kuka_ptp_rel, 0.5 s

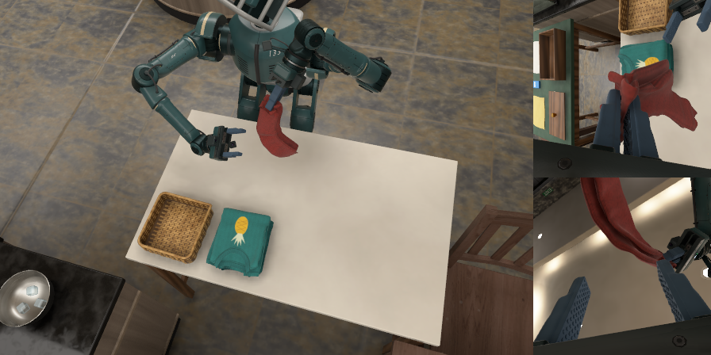R joints 101 27 -124 96 -98 -66 -140, 488 43 299, 12 82 56, -94 -9 32, 65. L joints 126 39 -66 83 -79 97 -56, 472 161 508, 58 -37 -73, -72 20 -67, 5. Torso joints 308. Base. Camera 1118 411 1407, -42 -20 -88, -28 96 -8

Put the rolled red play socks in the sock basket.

R: PTP_REL {A1 -3.16, A2 -1.50, A3 2.47, A4 -3.21, A5 -11.74, A6 5.66, A7 -12.32}
L: PTP_REL {A1 -0.14, A2 0.17, A3 0.00, A4 0.30, A5 -0.01, A6 -0.11, A7 0.09}
L: GRIP(3.3)
SET_torso({t1 1.2})
